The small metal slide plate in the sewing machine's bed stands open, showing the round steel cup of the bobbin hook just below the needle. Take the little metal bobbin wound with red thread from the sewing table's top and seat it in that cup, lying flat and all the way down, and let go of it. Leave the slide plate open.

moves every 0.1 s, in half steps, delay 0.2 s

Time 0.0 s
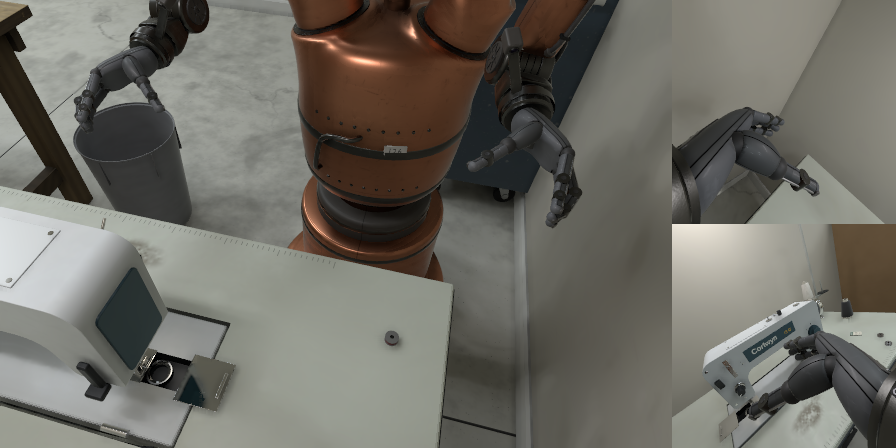C549 R423598380529532410405500469081t513490603i518589604m503590605r489590602e425512443 L546591339433522429427499568080t513510603i518411604m503411605r489410602e574510391

hold
Lm500501500
Li498500500m500516499r500509501
Li496500500m500537488r500536496
Li496500500m501547468r502554473
Li497500500m502535463r502544457
Lr502521462
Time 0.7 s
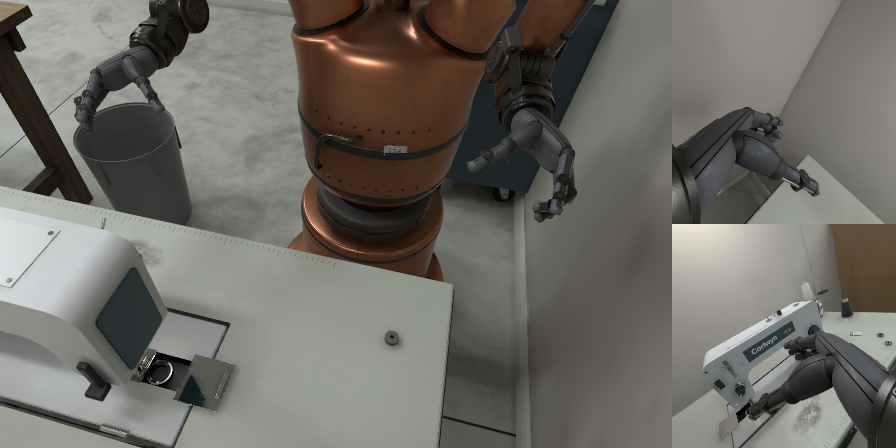C549 R423598380529532410405500469081t513490603i518589604m503590605r489590602e425512443 L546591339433522429427499568073t513510603i515411604m503438599r489434602e574510391

hold
Lm500502494
Lm500500495r500499496
R500504500 L500504500m500500497
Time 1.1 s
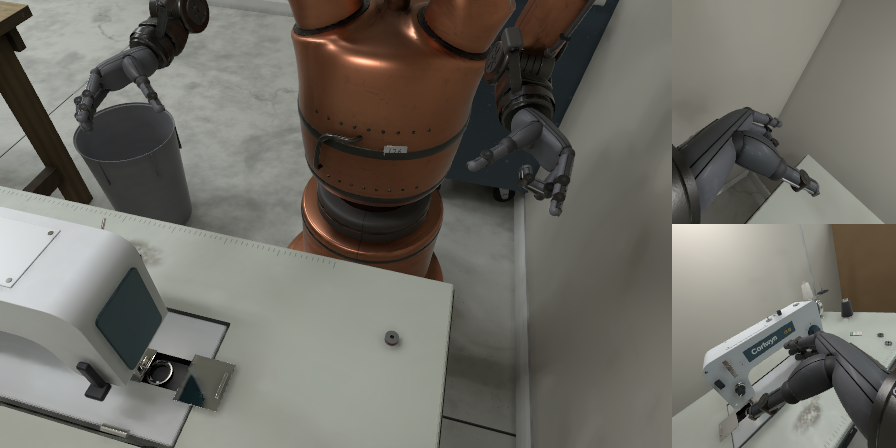C549 R423598380529532410405500469081t513490603i518589604m503590605r489590602e425512443 L546591339433522429427499568060t513510603i513411604m505463566r491467559e574510391

R500514500e500514500 L500514500r500499497e500514500
R500526500e502528501 L500526500e500528503
R500538500e502538501 L500538500e500540500
R500548500e496548495 L500548500e498548493
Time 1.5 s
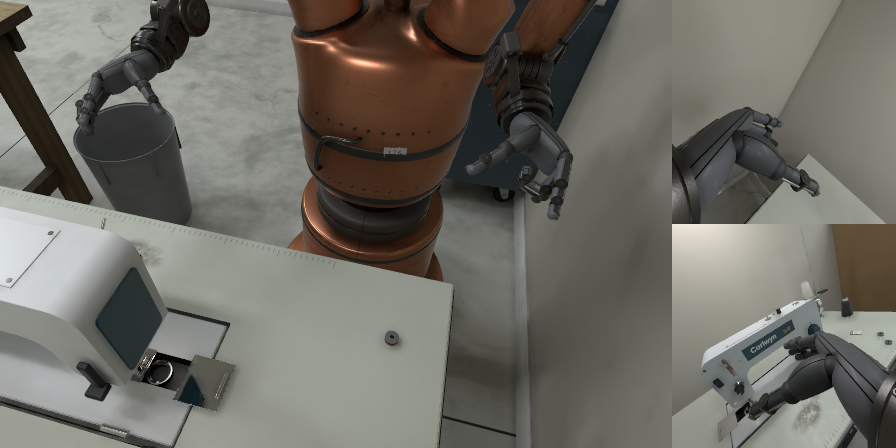C549 R422601380529532410405500469081t513490603i518589604m503590605r489590602e425514442 L546593339433522429427499568060t513511603i513411604m505464563r491466556e574511391

R500552500e495552494 L500552500e497552490
R500546500e497546498 L500546500e500546497
R502540501e500540500 L502540501e502540501
R500538503e502540501 L500538503e502540501
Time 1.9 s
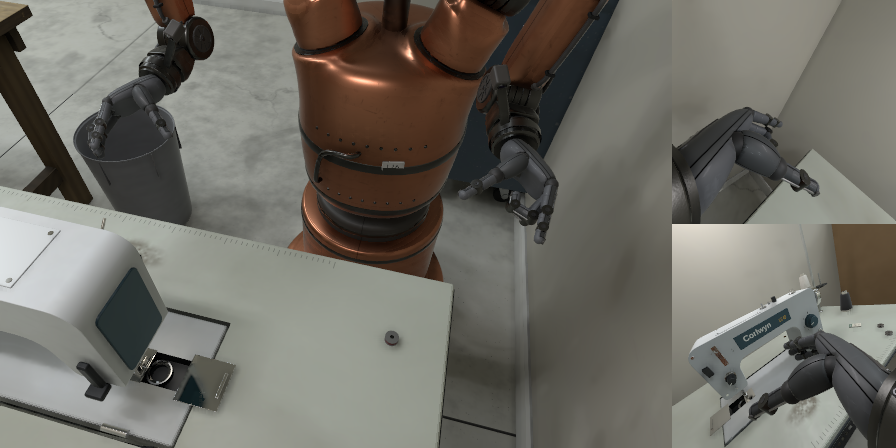C549 R422611380529533410405500469081t513490603i518589604m503590605r489590602e424524442 L546604339433522429427499568060t513511603i513411604m505464563r491466555e574521390

R500540500e500540500 L500540500e500540500
R500540500e500540500 L500540500e499540502
R500540500e500542500 L500540500e500540500
R500538500e500538503 L500538500e500538503
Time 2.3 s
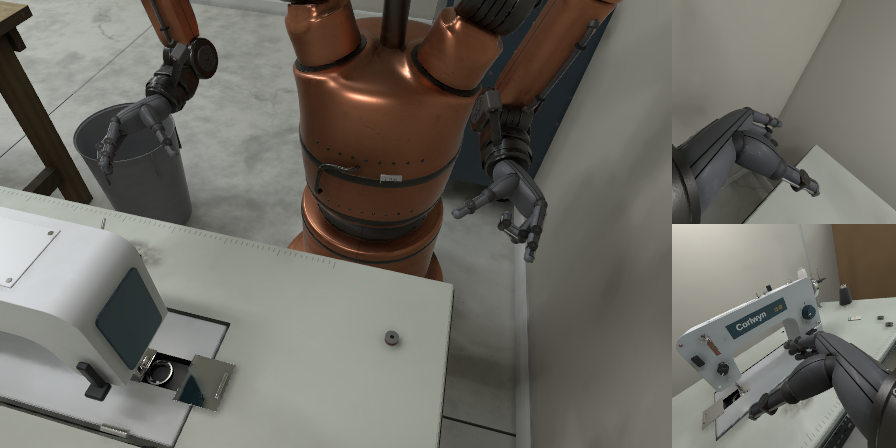C549 R423620380529532410405500469081t513490603i518589604m503590605r489590602e424533442 L546612339433522429427499568060t513511603i513411604m505464563r491466555e574530390

R500540500e500542500 L500540500e500542500
R500540500e500542500 L500540500e500542500
R500536500e503536502 L500536500e502536504
R500526500e508526509 L500524500e503526512
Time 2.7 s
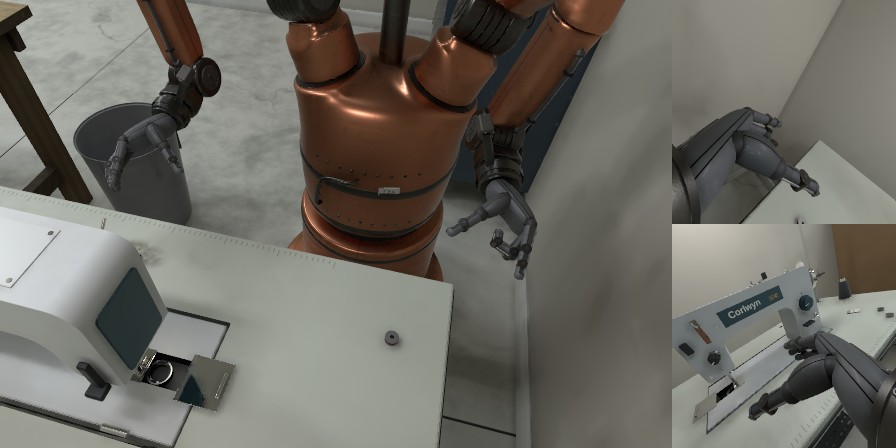C549 R422629380529532410405500469081t513490603i518589604m503590605r489590602e424542442 L546621339433522429427499568060t513511603i513411604m505464563r491466555e574539390

R502512501e507514508 L500512503e503512510
hold
L500500500
hold
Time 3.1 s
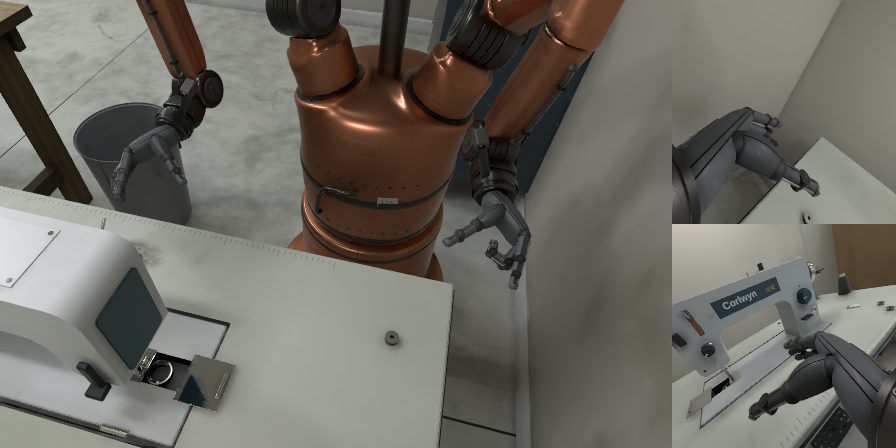C549 R423633380529532410405500469081t513490603i518589604m503590605r489590602e425548443 L546626339433522429427499568060t513511603i513411604m505464563r491466555e574545391

hold
L497504498501504496500t500497501i500503501
L492510494504510491500t500488501i500511501
L486514489508516483500
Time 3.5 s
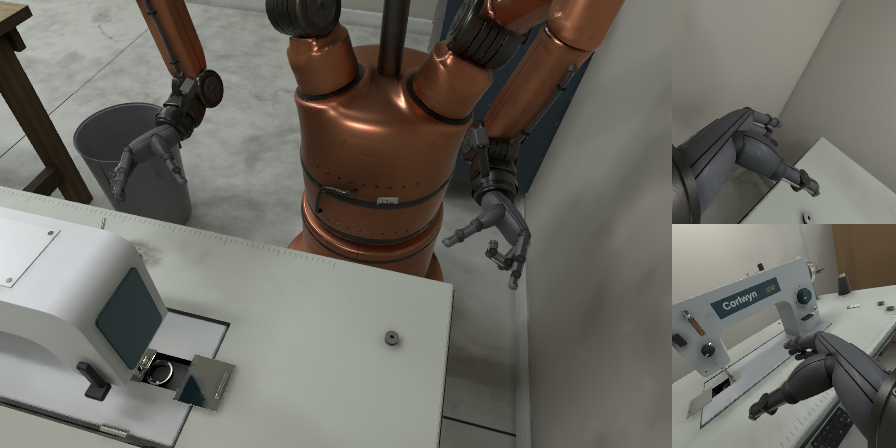C549 R423633380529532410405500469081t513490603i518589604m503590605r489590602e425547443 L546626339433523429427500568060t513511603i513411604m505464563r491466555e574545391

L485514486508520479500t500487500i500513500
L482516487509522477500t500489500i500512500
L482518487511524476500t500487500i500513500
L482518487512524474500t500496500i500502500
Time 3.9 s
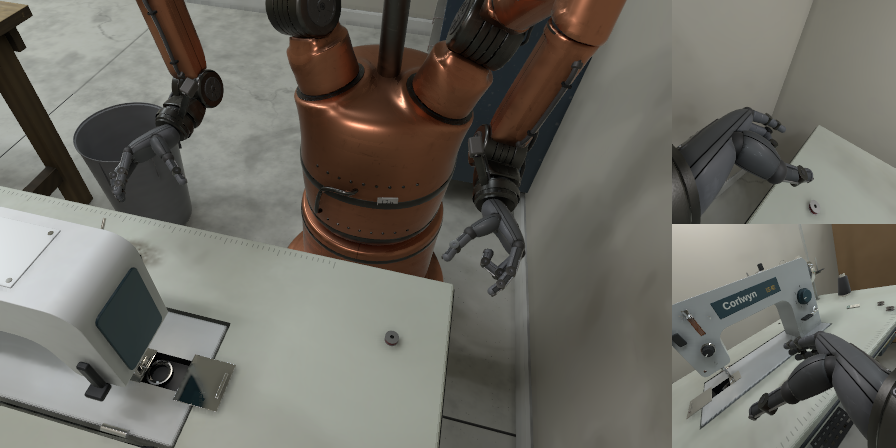C549 R423633380529532410405500469081t513490603i518589604m503590605r489590602e425547443 L543629336429535439436505577039t513496604i513426605m505464563r491466555e574544392

L485516486512524474500t500493500i500505500m500500498r500500499
L484516485512526474500t500498500i500505500m500500499r501500500
L484516488512526474500t500497500i500505500
L484518488511524476500t500496500i500503500m500500501r500500501
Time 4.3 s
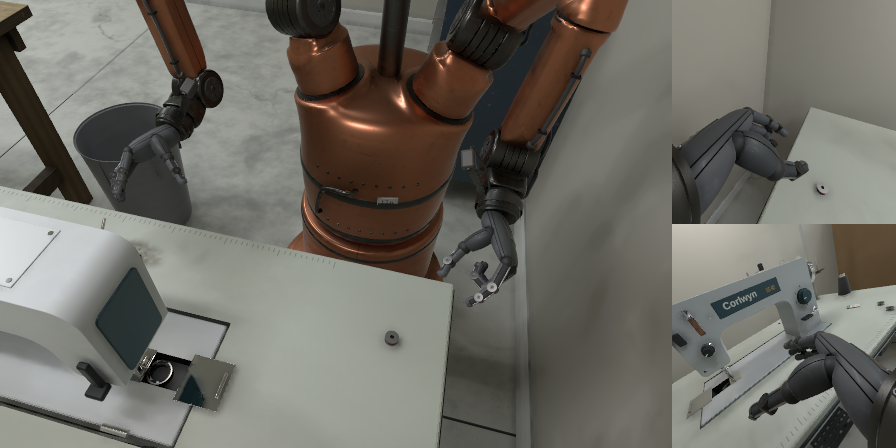C549 R423633380529532410405500469081t513490603i518589604m503590605r489590602e425547443 L539634334427553456453508588026t513487605i513434605m505464562r491466555e574542394

L484518488511524476500i500503500r499500500
L484518488512524474500i500501500
L484518488512524474500t500496499i500504499m500500499r500500499
L484522488512524474500t500499500i500499500m500499500r501500500
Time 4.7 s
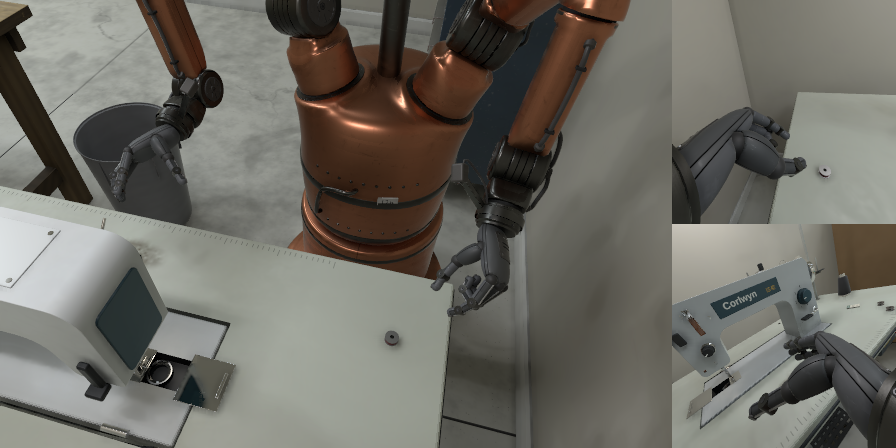C549 R423633380529532410405500469081t513490603i518589604m503590605r489590602e425547443 L536639332433569474472508596019t513483605i513439605m505464562r491466555e573541395

L484524488511524476500t500501500m500500501
L484522491510522480500m500500501r500500501
L489520492508518483500t500501500
L490516493504512488500
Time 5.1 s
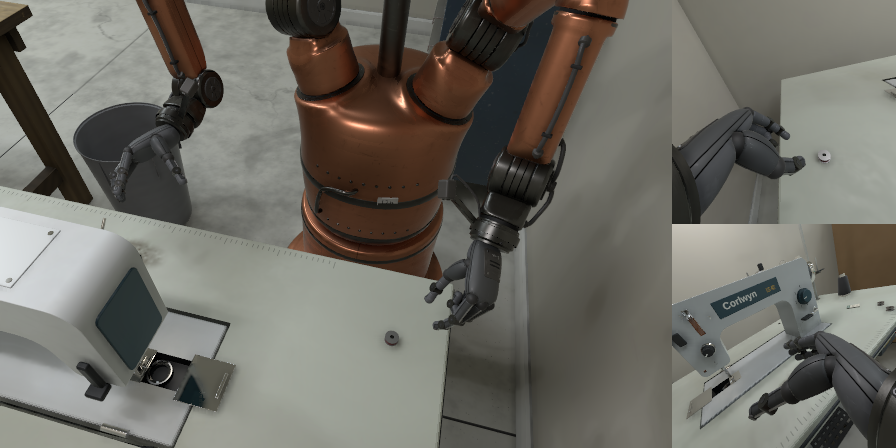C549 R423633380529532410405500469081t513490603i518589604m503590605r489590602e425547443 L532644330444582492490503599018t513482604i513439605m505463562r492466555e571541394

L494514495503506492500
L496508499
hold
hold
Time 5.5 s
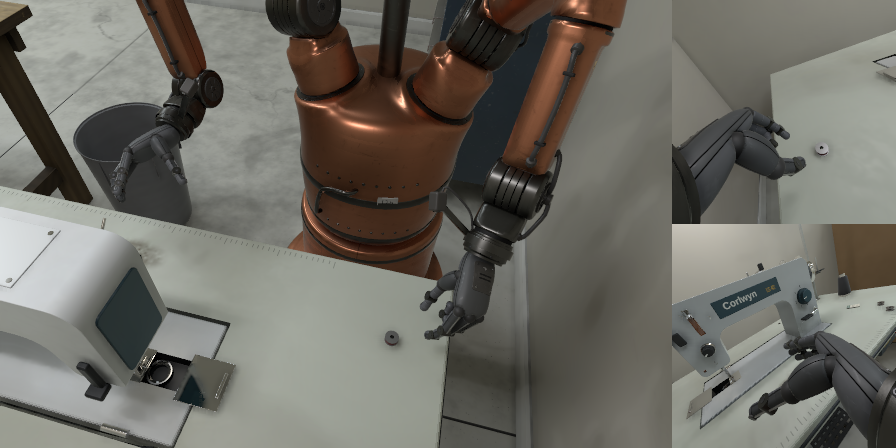C549 R423633380529532410405500469081t513490603i518589604m503590605r489590602e425547443 L531647329450587499498500600019t513483604i513438605m505464563r492466556e570543392

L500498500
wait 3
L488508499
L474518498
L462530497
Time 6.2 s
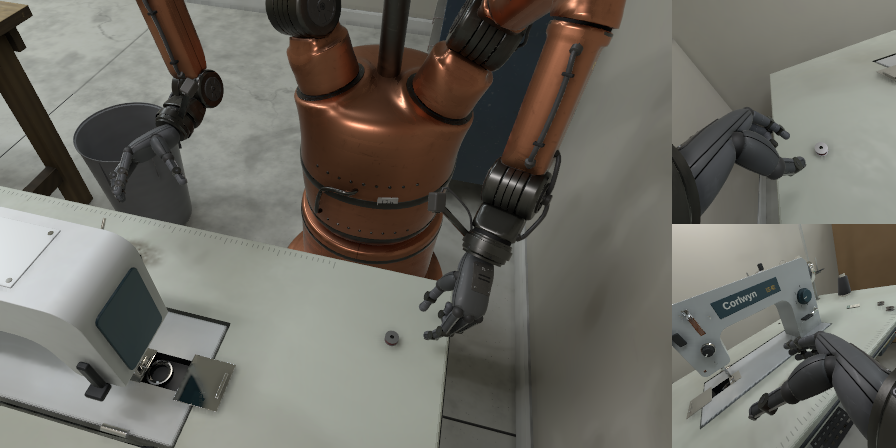C549 R423633380529532410405500469081t513490603i518589604m503590605r489590602e425547443 L531648329450587499498500600019t513483604i513438605m505464563r492466556e569544392

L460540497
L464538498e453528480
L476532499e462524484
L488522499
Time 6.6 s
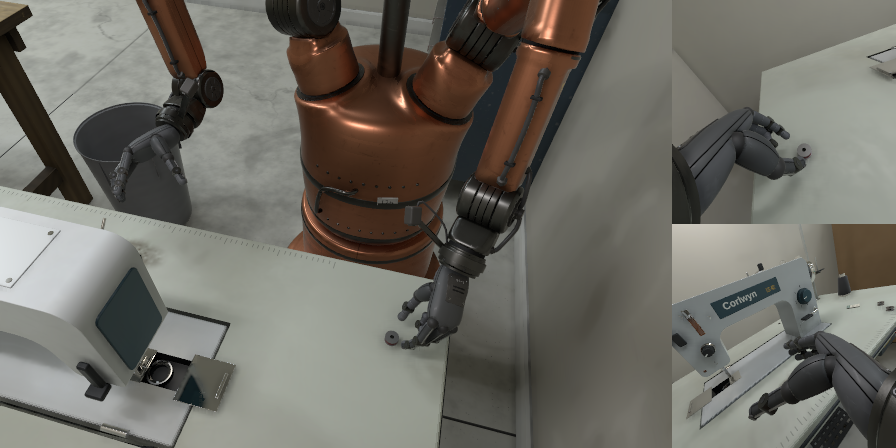C549 R423633380529532410405500469081t513490603i518589604m503590605r489590602e425547443 L524654328450587499498500600019t513483604i513438605m505464563r492466556e562548388

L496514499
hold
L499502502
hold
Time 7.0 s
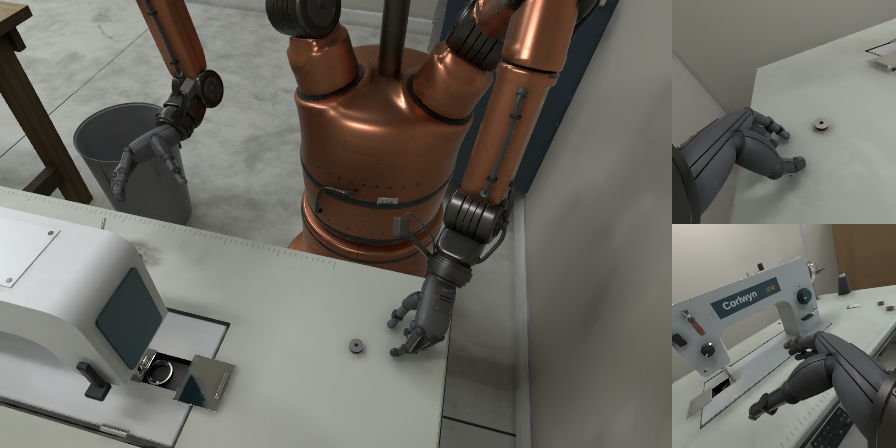C549 R423633380529532410405500469081t513490603i518589604m503590605r489590602e425547443 L520659328450587499498500600019t513483604i513438605m505464563r492466556e557552385

hold
Lt499500500
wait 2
L497488500
L491476498t499501500
L474470495
L459472492
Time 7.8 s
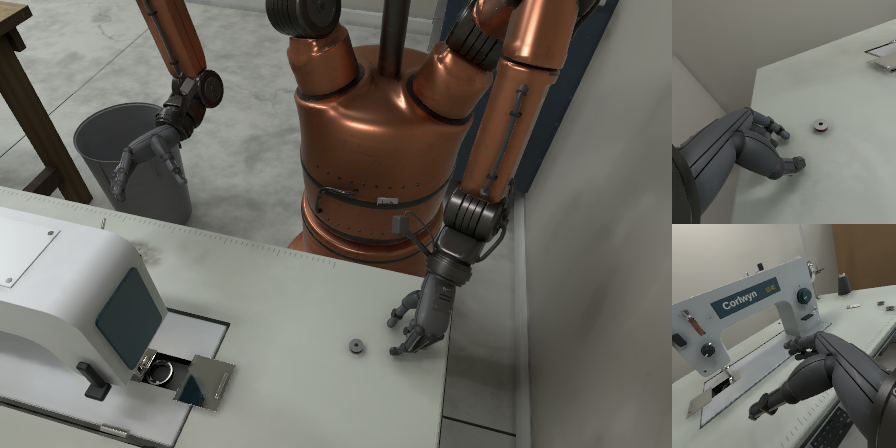C549 R423633380529532410405500469081t513490603i518589604m503590605r489590602e425548443 L520657328450587499498500600019t512483604i513438605m505464563r492466556e557551386

L450490487
L451510489
L464524491
L479526495
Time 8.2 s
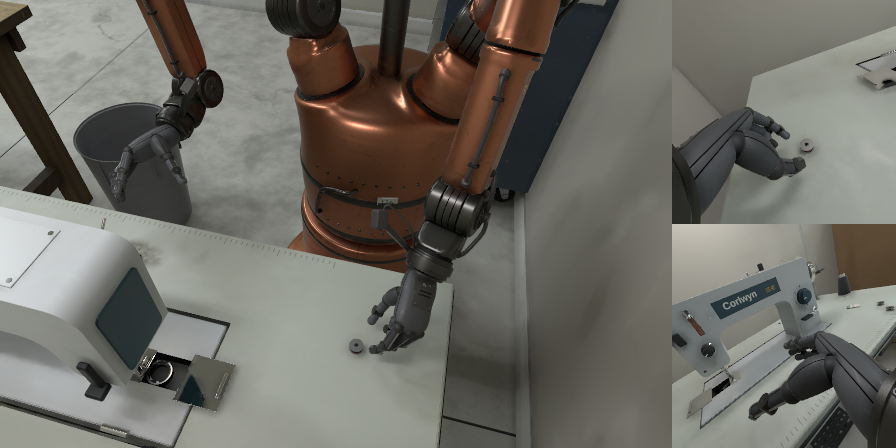C549 R423633380529532410405500469081t513490603i518589604m503590605r489590602e425547443 L511654326450587499498500600020t512483604i513438605m505464563r492466556e553549388

L491522498
L497514500
hold
Lt500499500
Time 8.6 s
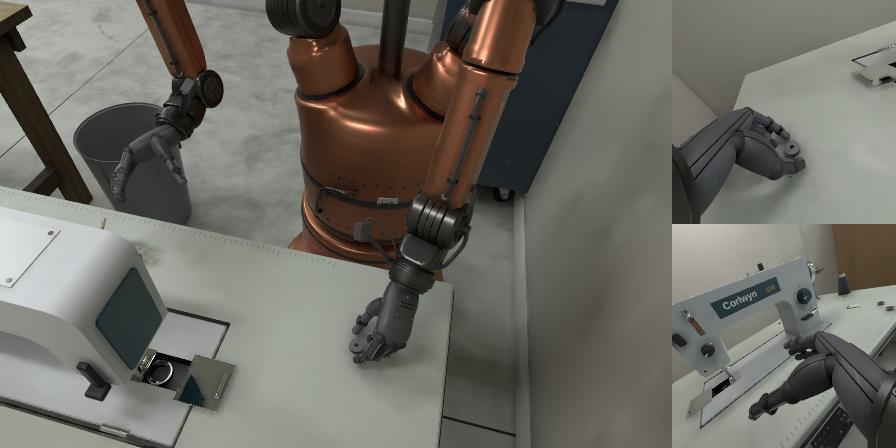C549 R423633380529532410405500469081t513490603i518589604m503590605r489590602e425547443 L507659325450587499498500600020t513483604i513438605m505464563r492466556e547554386

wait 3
L500504500t500490500i500510500
Lt500496500i500504500m500500499r500500499
Lt499494499i500506499m500500497r500500497
Lt499494499i500506499
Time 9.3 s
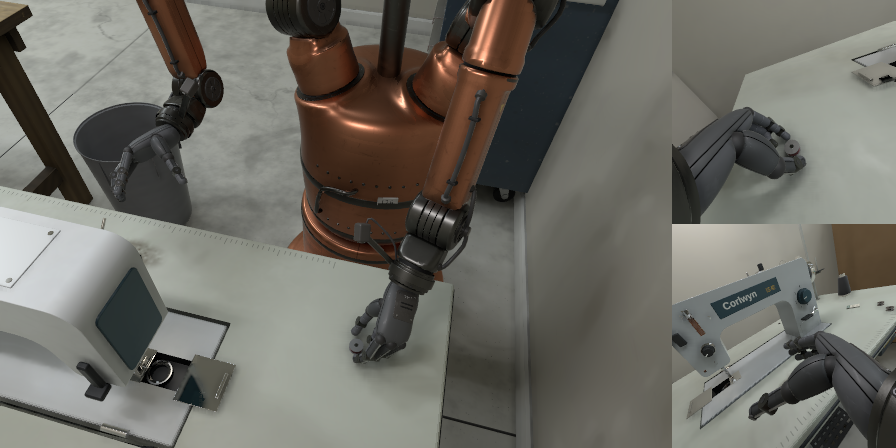C549 R423633380529532410405500469081t513490603i518589604m503590605r489590602e425547443 L507659325450587499498500600018t514482604i513440606m505464563r492466556e547554385

Li500505499m500500497
Lm500500497r500500498
Lt499495499i500504499r500500498
Lm500500498r500500498
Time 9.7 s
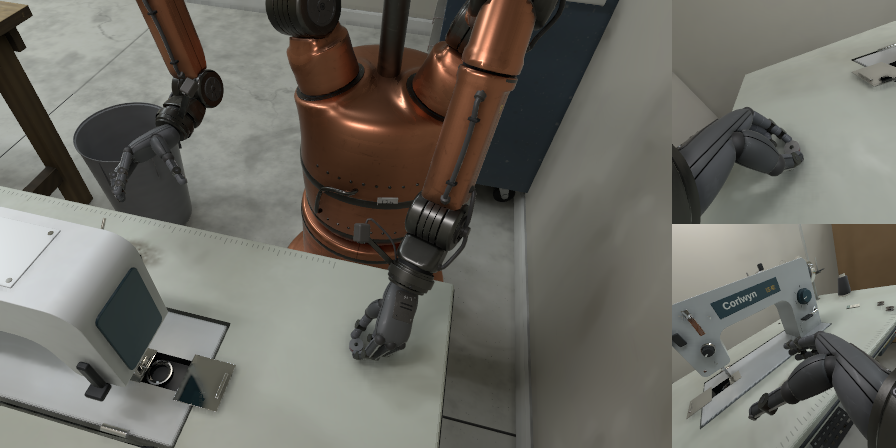C549 R423633380529532410405500469081t513490603i518589604m503590605r489590602e425547443 L507659325450587499498500600008t514476604i513447605m505463559r492466553e547554385

Lm500500498r500499498
L500496500
L499488502
L488474499500502500500
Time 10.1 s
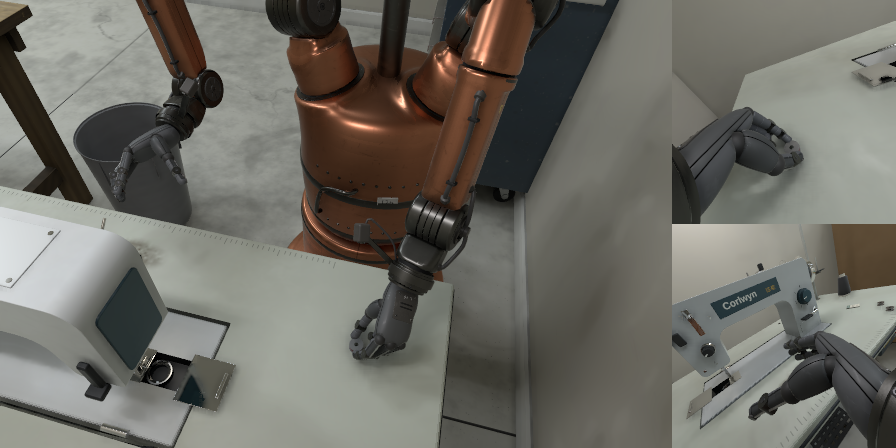C549 R423633380529532410405500469081t513490603i518589604m503590605r489590602e425547443 L507659325450587499498500600008t514476604i513447605m505463556r492465550e547554385

L474462495500504500500t500497500i501503500
L454460491500506500500m500500501
L434464488500510500500r500500501
L418474486500512500500t500495499i500505499
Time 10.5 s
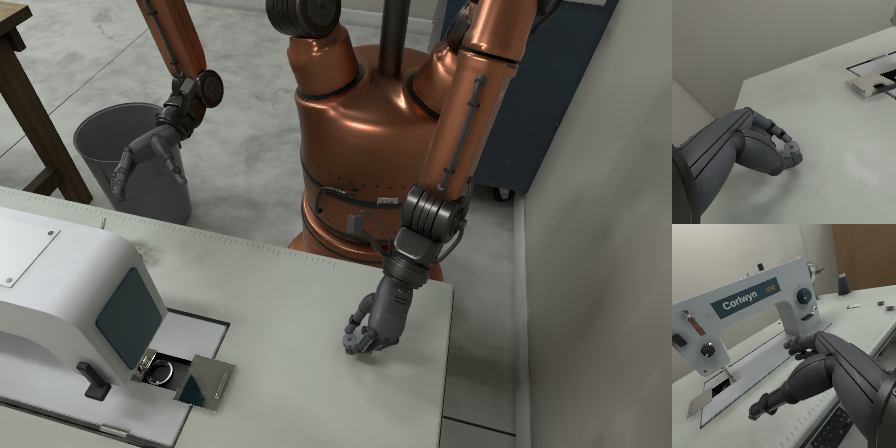C549 R423633380529532410405500469081t513490603i518589604m503590605r489590602e425547443 L503653324450587500500500600008t513475604i513446605m505463556r492465550e547552387

L408482484500514500500
L403492483500516500500
L404498481500516500500
L404504481500516500500
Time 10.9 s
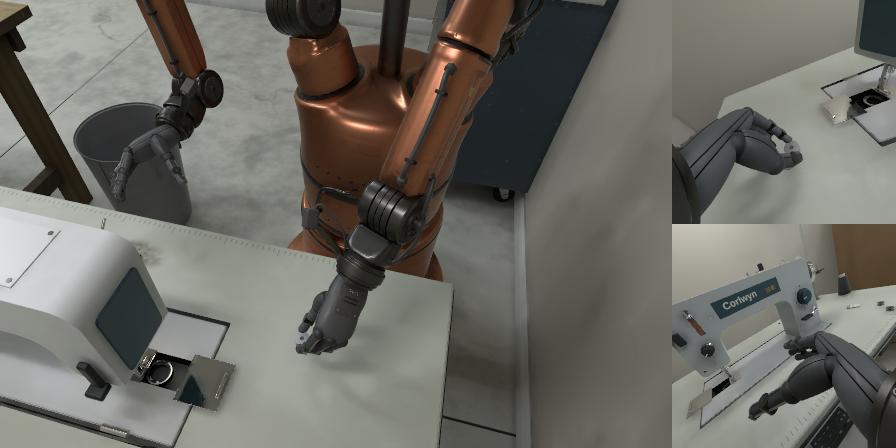C549 R423633380529532410405500469081t513490603i518589604m503590605r489590602e425547443 L484648321450587505510500600007t513475605i513447606m505463557r492465551e543553387

L403506483500516500500
L410508483500512500500
L425508487500510500500
L444506491
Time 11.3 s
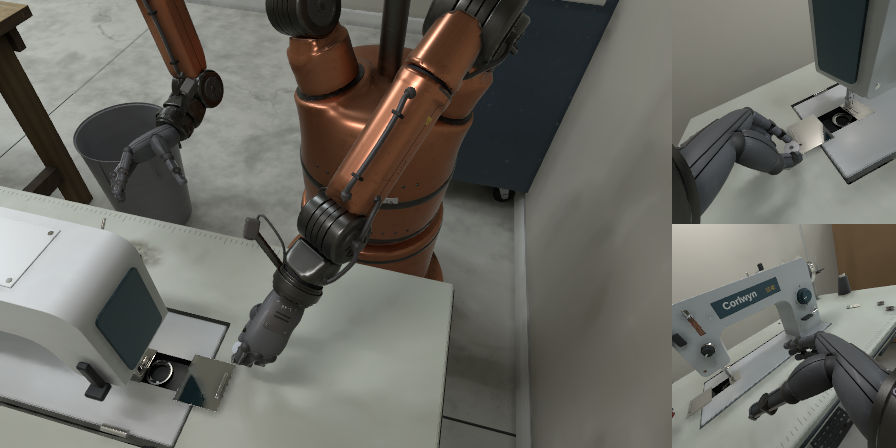C549 R423633380529532410405500469081t513490603i518589604m503590605r489590602e425547443 L464650317452587511521499598007t513475604i513447606m505463557r492465551e536564383

L463504493499502502500t502495499
L478502496
hold
L499500502
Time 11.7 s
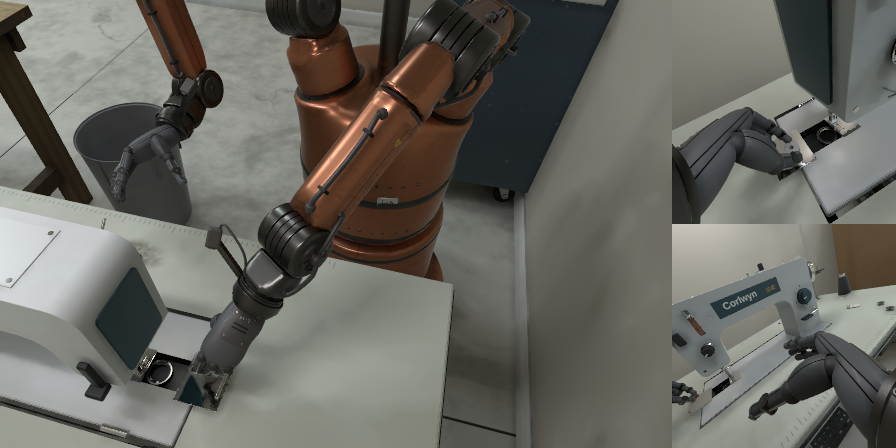C549 R423633380529532410405500469081t513490603i518589604m503590605r489590602e425547443 L453651315452587513525500597007t514475605i513447606m505463557r492465551e531574381

hold
hold
hold
L486504505
L473508510
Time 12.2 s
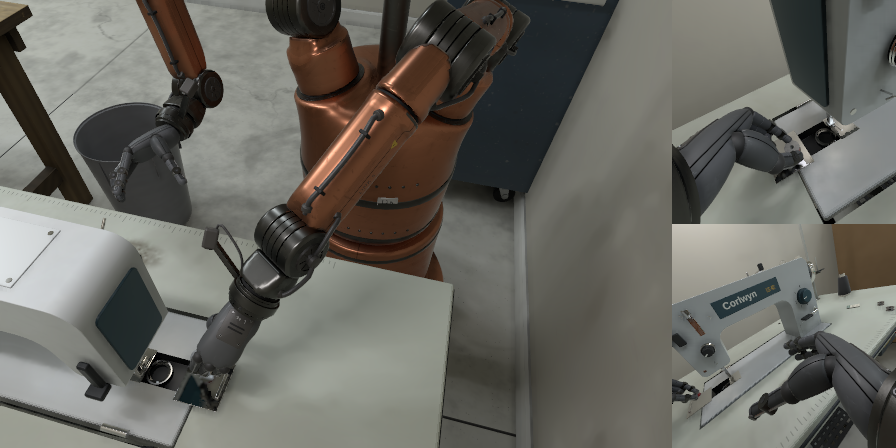C549 R423633380529532410405500469081t513490603i518589604m503590605r489590602e425547443 L452651315452587512525500597007t514475605i513447606m505463557r492465551e530575381

L460512510
L452514507t499496499
L448518499
L450518493
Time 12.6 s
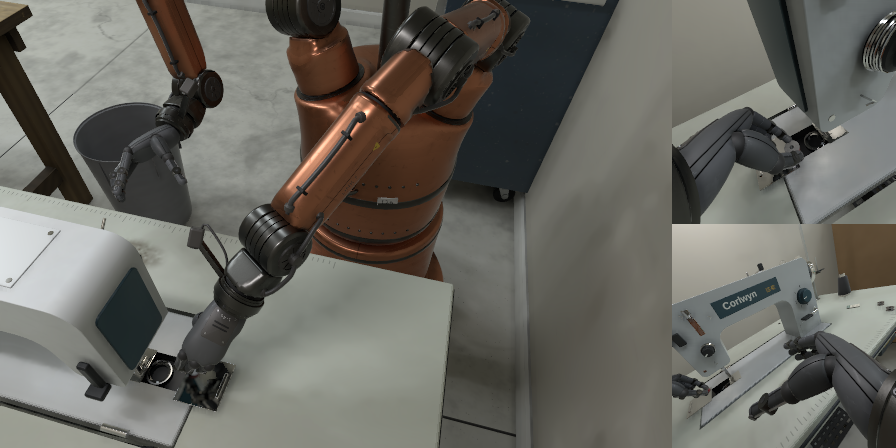C549 R423633380529532410405500469081t513490603i518589604m503590605r489590602e425547443 L446653317452587513525500597007t514475605i513447606m505463557r492465551e526578383

L464520491
L477520491
L489518494
L497514498
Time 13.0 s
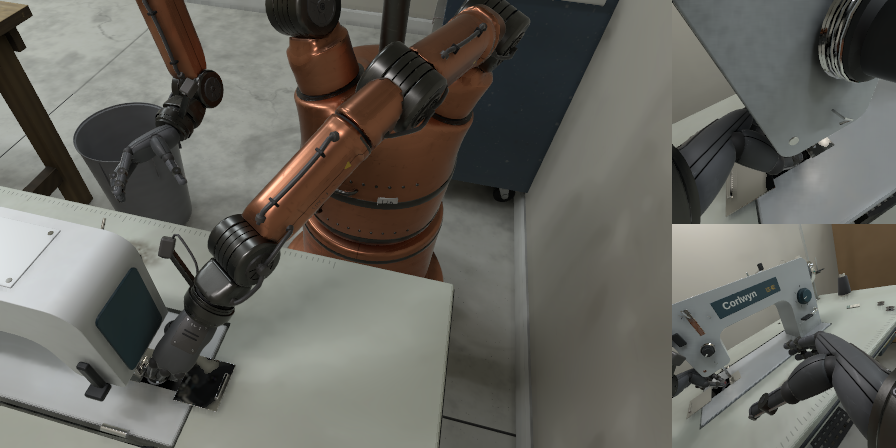C549 R423633380529532410405500469081t513490603i518589604m503590605r489590602e425547443 L437658316452587513525500597007t513475605i513447606m505463557r492465551e518590384

L500508500
L500506500
hold
hold
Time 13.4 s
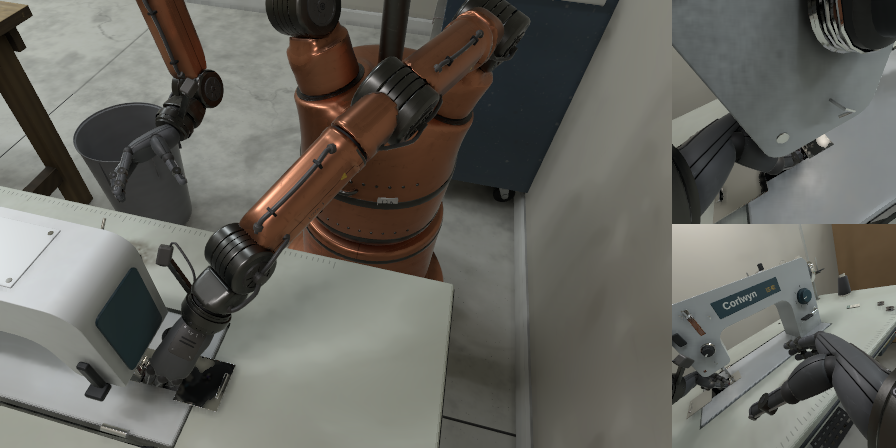C549 R423633380529532410405500469081t513490603i518589604m503590605r489590602e425547443 L436660315452587512525500597007t513475605i513447606m505463557r492465551e517595385

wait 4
Lt501497499i501504499
Lt500499500i500501500
Lt500501500i500499500
Lt500503500i500497500
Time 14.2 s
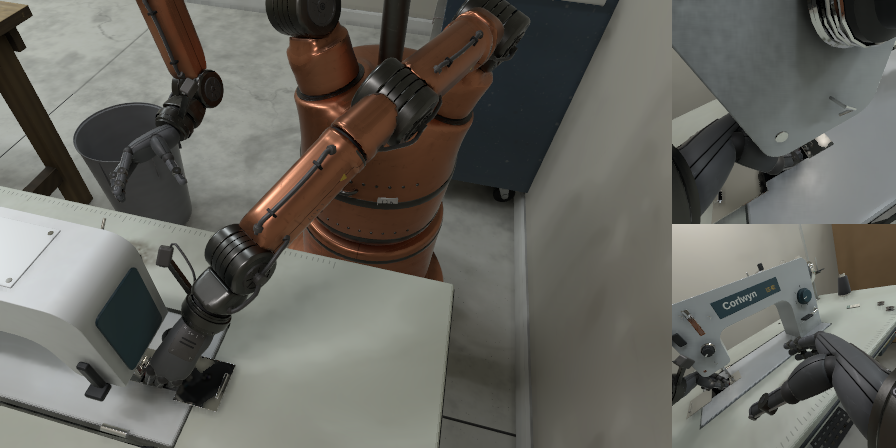C549 R423633380529532410405500469081t513490603i518589604m503590605r489590602e425547443 L436661315452587512525500597007t513475604i513447606m505463557r492465551e517596385

Lt500504500i500496500
Lt500504500
Lt500504500
Lt499505500i499496500
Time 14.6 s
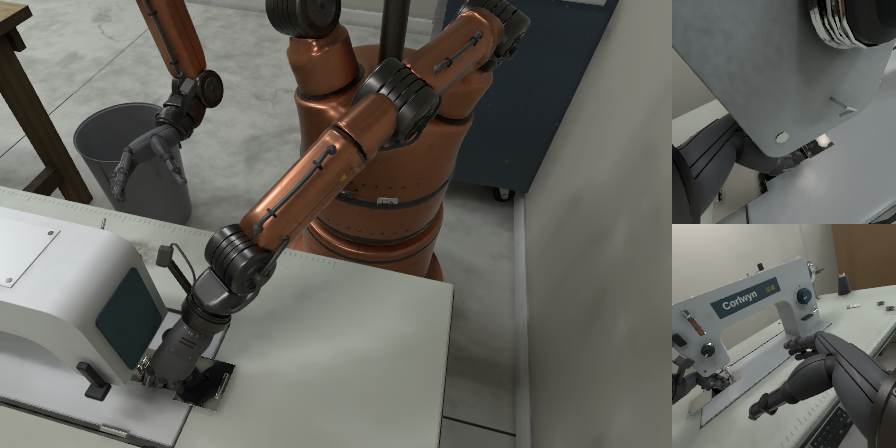C549 R423633380529532410405500469081t513490603i518589604m503590605r489590602e425547443 L436661315452587512525500597010t514476604i513445606m505463557r492465551e517596385

hold
Lt499506501i499495500
Lt499507501
Li499494500
Lt499508501i499494501
L502498501t500509501
Li499493501
L500498500t499510502
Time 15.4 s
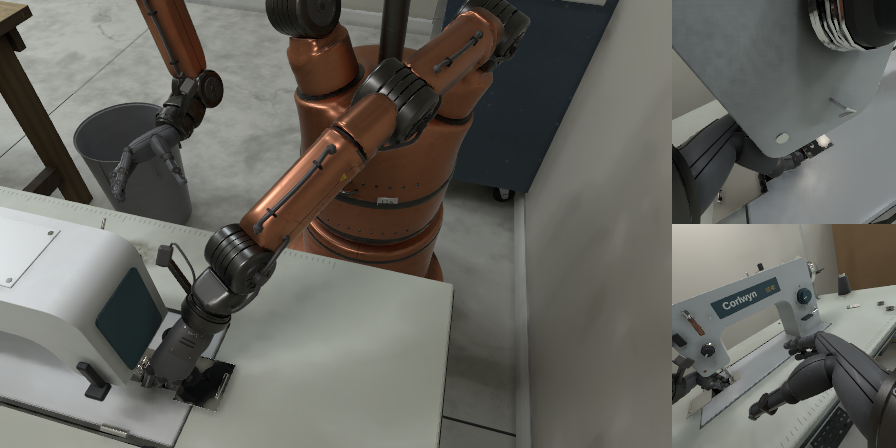C549 R423633380529532410405500469081t513490603i518589604m503590605r489590602e425547443 L436660315452587512525500597011t513477604i513444605m505463557r492465551e517596385

L500498500i499493501
L500494500t499511501
L502492501t499511501i499492501
L503482502t499512501i499492501
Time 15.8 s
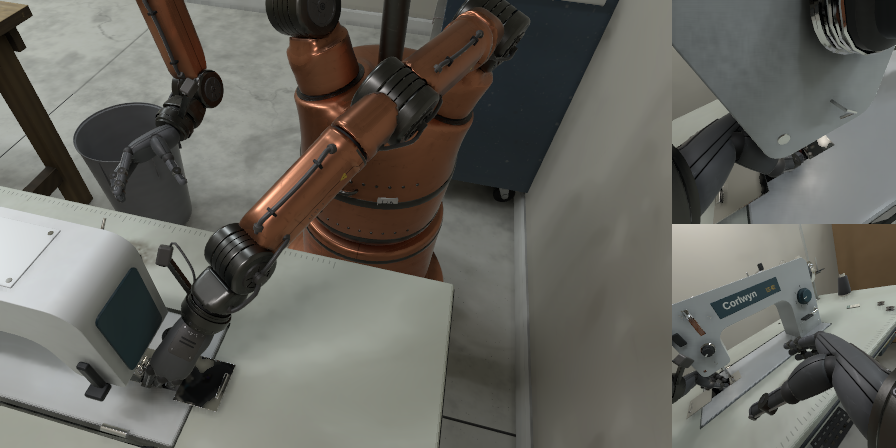C549 R423633380529532410405500469081t513490603i518589604m503590605r489590602e425547443 L436660315452587512525500597011t514477604i513443605m505463557r492465551e517596385

L509476502
L520466500t500501500i500499500m500500501r500500501
L537458500t500494500i501504500m500500503r500501503e540440483
L558458498t500492499i501506499m500500504r500501503e554426485
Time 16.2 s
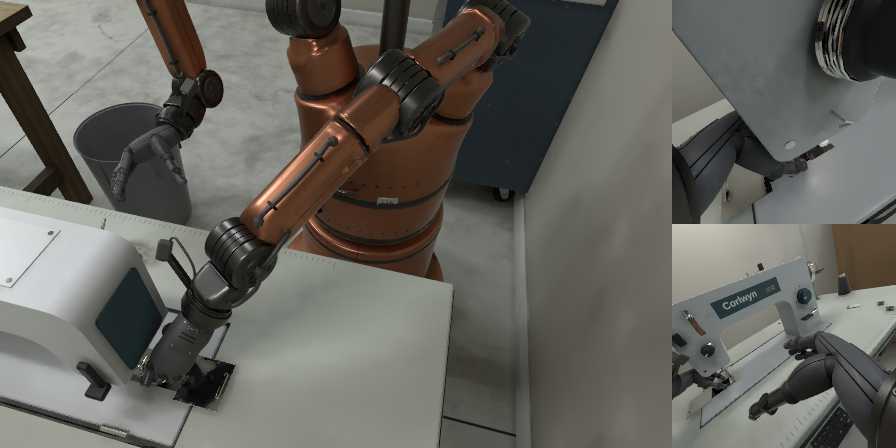C549 R423633380529532410405500469081t513490603i518589604m503590605r489590602e425547443 L437657315452587512525500597025t513487605i512436606m505463557r492465551e518592384

L573462499m500500504r500501503
L569472501m500500502
L556484502i500501500m500500502
L542492501r500500501
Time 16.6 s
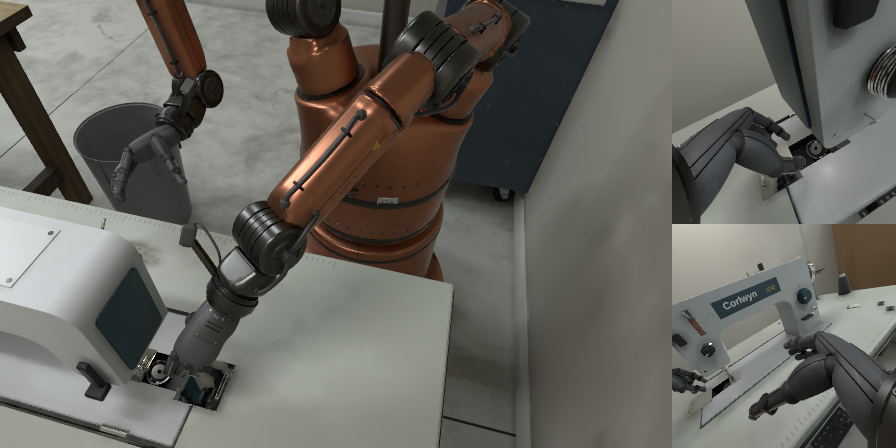C549 R423633380529532410405500469081t513490603i518589604m503590605r489590602e425547443 L448649315452587512525500597016t513481605i513441605m505464561r492466554e528577382

L527494500
L513496500
L503498500
hold
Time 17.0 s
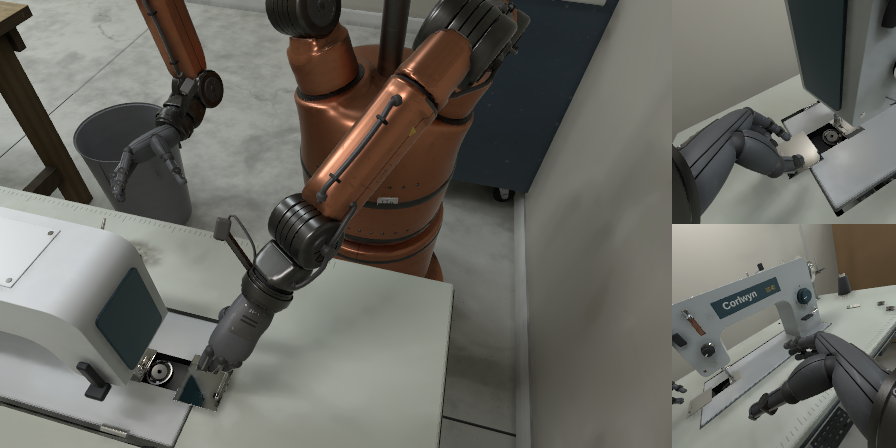C549 R423633380529532410405500469081t513490603i518589604m503590605r489590602e425548443 L457646315452587512525500597014t513480604i513441605m505464562r492466555e535570381

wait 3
Lt512496500i500493501m500499503r500500501
Lt533479493i501470497m498491527r500501513
Lt542462481i503453487m496455543r497479540
Lt531450468i506450477m498417524r494436540
